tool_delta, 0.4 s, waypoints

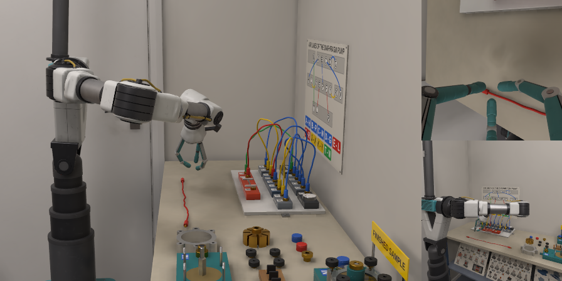R -58 497 1897, -1 82 58, -33 54 -77, 22, tips 0 -17 200, 15 9 199, -15 9 200. Base. Camera 583, 0 21 98, 100 0 0

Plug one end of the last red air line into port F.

R463515533514494456499t500499500i499499500m500500500
